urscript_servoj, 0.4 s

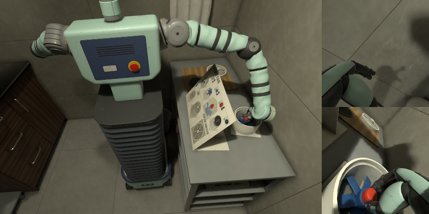R joints -20 81 -104 71 77 82 2, -123 -635 62, 0 -1 -100, 89 -45 0, 15, tips 12 27 104, 18 59 105, 3 51 104. L joints 43 57 -47 132 69 -109 106, 413 177 271, 0 0 -100, -100 0 0, 81, tips 13 10 103, 18 -89 104, 3 -89 105. Torso joints 318. Base. Camera -646 -131 817, 67 -2 -74, -9 -100 -4
servoj([-0.3542, 1.4198, -1.8212, 1.2328, 1.3446, 1.4398, 0.0264]) # right
rq_move(206) # right
set_thumb([0.012, 0.027, 0.104]) # right
set_index([0.018, 0.059, 0.105]) # right
set_middle([0.003, 0.051, 0.104]) # right
servoj([0.7483, 0.9901, -0.8190, 2.3124, 1.2112, -1.9076, 1.8588]) # left
rq_move(0) # left
set_thumb([0.013, 0.010, 0.103]) # left
set_index([0.018, -0.089, 0.104]) # left
set_middle([0.003, -0.089, 0.105]) # left
set_torso([0.318])
set_base([0.000, 0.000, 0.0000])

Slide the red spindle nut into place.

servoj([-0.2721, 1.4934, -1.8391, 1.4919, 1.8057, 1.2607, 0.1951]) # right
rq_move(255) # right
set_thumb([0.017, 0.061, 0.086]) # right
set_index([0.017, 0.031, 0.094]) # right
set_middle([0.005, 0.041, 0.101]) # right
servoj([0.7474, 0.9900, -0.8189, 2.3116, 1.2099, -1.9059, 1.8572]) # left
set_base([0.000, 0.000, -0.0003])
